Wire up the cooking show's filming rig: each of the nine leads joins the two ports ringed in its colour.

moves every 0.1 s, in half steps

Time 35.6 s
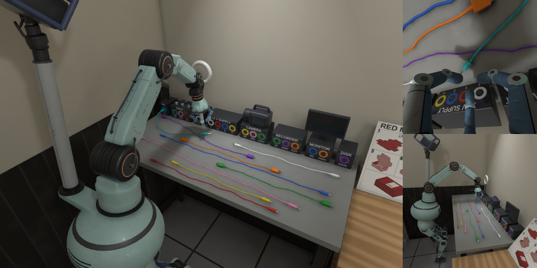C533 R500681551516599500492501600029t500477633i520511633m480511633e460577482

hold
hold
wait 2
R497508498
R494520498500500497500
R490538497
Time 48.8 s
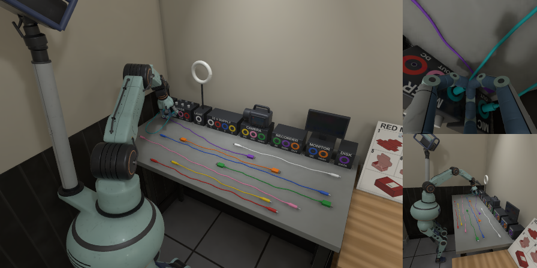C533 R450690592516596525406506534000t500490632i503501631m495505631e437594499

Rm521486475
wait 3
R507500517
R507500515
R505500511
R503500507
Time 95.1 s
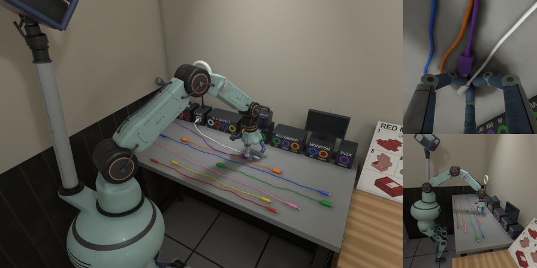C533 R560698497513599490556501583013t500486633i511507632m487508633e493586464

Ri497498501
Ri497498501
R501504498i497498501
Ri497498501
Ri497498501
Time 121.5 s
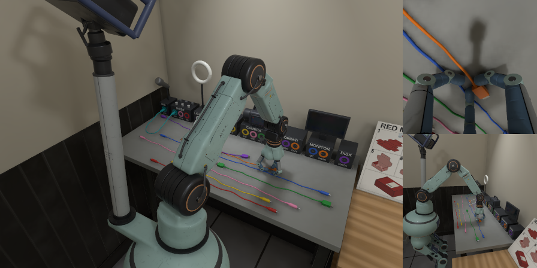C533 R575699470502600498599498485019t500482632i515508632m485508633e534571432

Rt500503501i501500501m500501500
Rt500503501m500501500
Rt500503501
Rt500503501i501501501
Rt500503501
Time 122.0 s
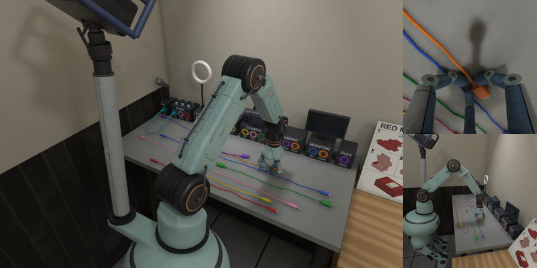C533 R575699470502600498599497485015t500487632i515508632m485509632e534571432

Rt500503501
Rt500503501
Rt500503501
Rt500503501
Rt500503501
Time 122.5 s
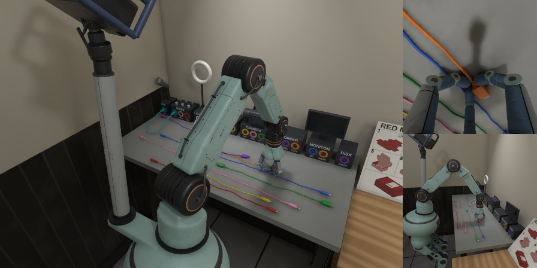C533 R575699470502600498599497485012t500493632i515508632m485509632e534571432

Rt500504501
Rt500504497i492496496m508495495
Rt500510492i484491489m517490488
Rt500514487i477487481m523487481
Ri479487483m519491485
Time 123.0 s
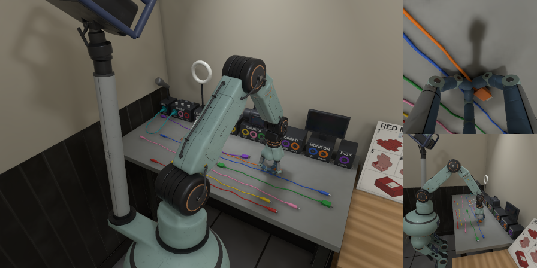C533 R575700470502600498599497485000t500498629i510507629m491503628e534571433

R498500499t500513490
R500494500t500511492i483489487m515493488
R500488500t500511492m514493488
R500476500t500509494i486490490m512495491
R500466500
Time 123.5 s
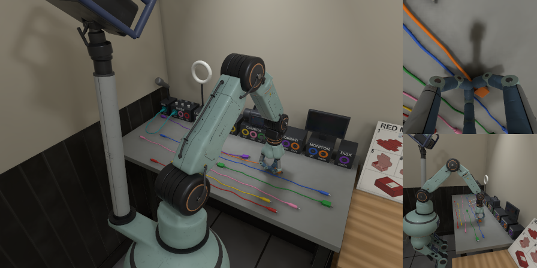C533 R575696470502600498599497485000t500498630i510508631m492503630e533569431

R500450500
R500436500t500510493i485489489
R500434500m512495490
R500440500
R500456500t500510492i484489488m513494489
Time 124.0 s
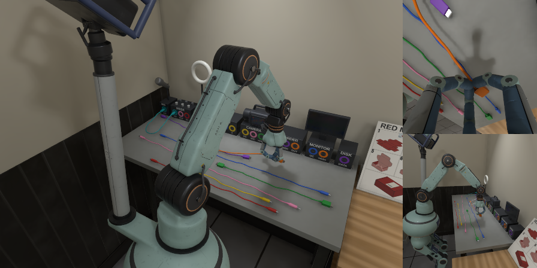C533 R575680470502600498599497485000t500498631i510508631m492503631e527562426

R500472500
R500484500
R500490500t500511492
hold
hold
Ri484488487m513494488
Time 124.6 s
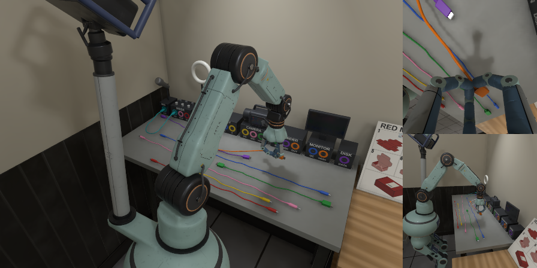C533 R575676470502600497599497485000t500499631i510508632m492503631e525560424

hold
hold
R504500498500498500500
R510500497500492500500
R518500496503484500500
R525500493504478501500
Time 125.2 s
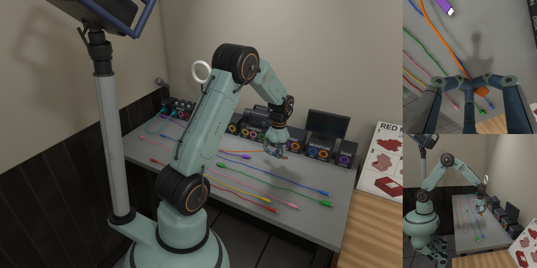C533 R578676469502600499600498494000t500499631i510508632m492503631e526560424

R531500491507472500500
R536502491507466500500
R540500489506464499500
R540500489506464499500
R540502489507464497500
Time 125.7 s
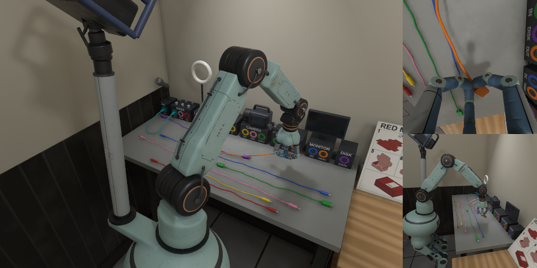C533 R588677467501600505597497526000t500499631i510508632m492503631e531562422

R538502488507464497500
R540500489507464497500
R540500489508464496500
R538502488508464496500
R540500489508464496500
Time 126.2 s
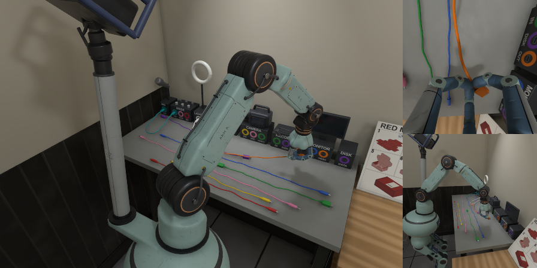C533 R599677464501599513582492556000t500499631i510508632m492503631e537564420

R540500489508464496500
R540502489506464495500
R538502488506464495500
R537500490507464493500
R539500491507464493500
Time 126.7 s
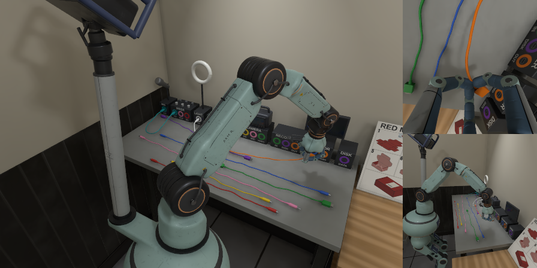C533 R609677461500598520558484580000t500499631i510508632m492503631e543568417

R538502488507464493500
R540502489507464493500
R539504491507466490500
R535518496506470492500
R535530503505476494500
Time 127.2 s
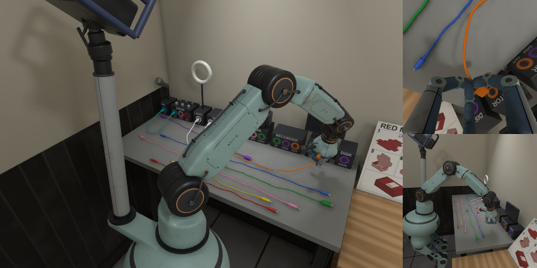C533 R620680460500597526529476593000t500499631i510508632m492503631e550574415

R527542510504486495500
R517548514502494497500
R509542514
R505530511500500500500
R504516505
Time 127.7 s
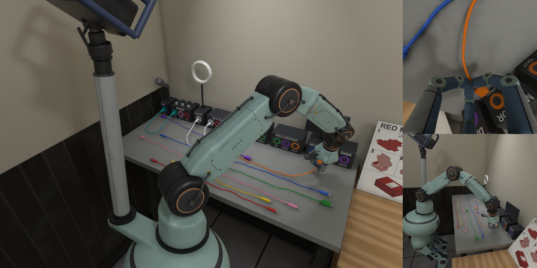C533 R623690463500596527524474594000t500499631i510508632m492503631e556583418

R503508502
hold
hold
hold
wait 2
R504500508
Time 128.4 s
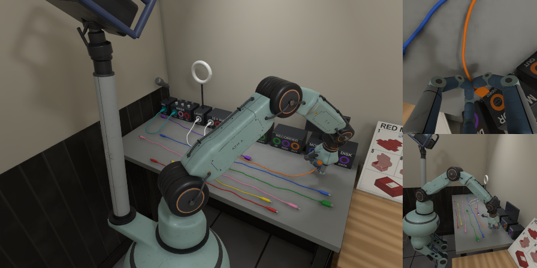C533 R624690463500596527524474594000t500499631i510508632m492503631e557583418

R510498517
R516498526500500503500
R518498530
R518498530500500503500
R516498529
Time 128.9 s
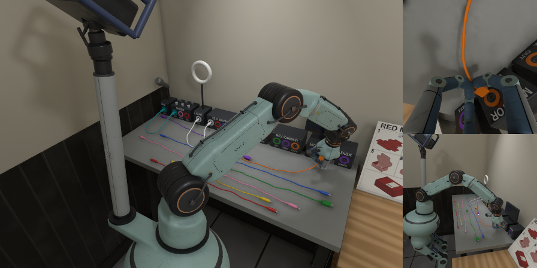C533 R628690470498596527525475594000t500499631i510508632m492503631e559589421

R512498521
R508500513
R506500509
R505500506
R505502504
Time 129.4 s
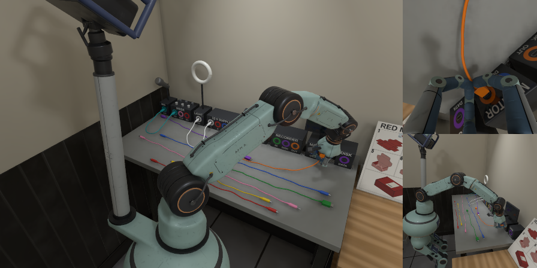C533 R630690474498596527525475594000t500499631i510508632m492503631e560593422

R503502502
R502502504
R504500505
R504500505
R502500504t500512491i483488486m514493487
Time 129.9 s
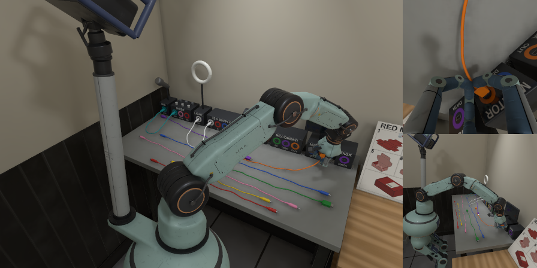C533 R631690474498596527525474593000t500499631i510508632m492503631e561595423

Rt500513489i481486483m516492485
Rt500515487i479485481m518491482
Ri478485480m519490481
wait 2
R501500506t500516486i478485479
R503500507
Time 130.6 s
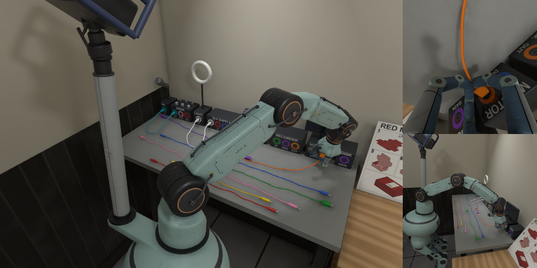C533 R631690474498596527525474593000t500499631i509508632m493502631e561595423

R504500508
R506500509
R506500512
R506502512503500500500
R507502515
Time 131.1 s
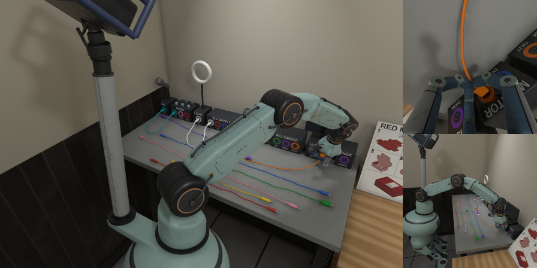C533 R631690475498596528525473593000t500498632i510507632m493502631e561596423

R508500516
R507500517
R505502514
R508500513
R508500516
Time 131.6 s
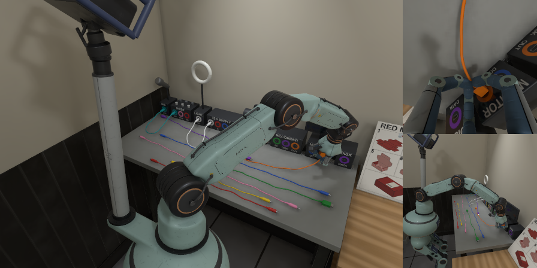C533 R632690476498596528525473593000t500497632i510506632m493501631e562597424

hold
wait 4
R506500509
R504500508
R502500504
R500500500
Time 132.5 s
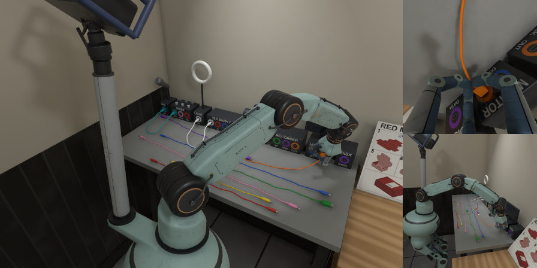C533 R632690476498596528525473593000t500497632i509506632m492501631e562596423

R498500499
R498500499
R498500499
Rm519491480
Rt500513489i482487484m516493485
Rt500512491i484488486m514494487
hold
Ri483488486
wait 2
Rt500509492i485489488m512495489
Rt500499496i493494493m504499494
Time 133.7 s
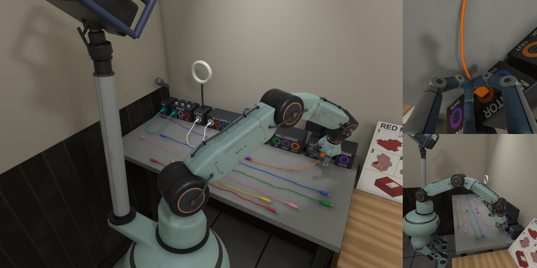C533 R631690476498596528525473593000t500499632i509508633m493502632e561595423

Rt500487501i503499499m495505500
Rt500483502i506501500m491507501
Rt500483502i506503501
Rt500487501i505502501m494507502
Rt500497499i502501500m496505501
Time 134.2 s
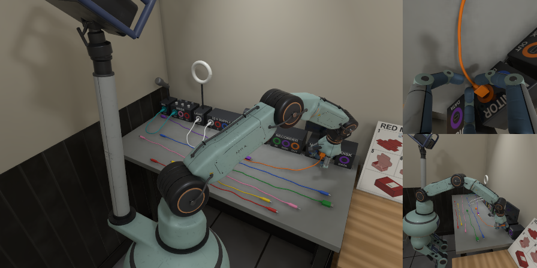C533 R631690476498596528525473593023t500479633i516509633m484508632e561595423

Rt500501500m497504501
R498496499t500503500
R496486495t500502500m499503501
R493474490
R487460481m501501500
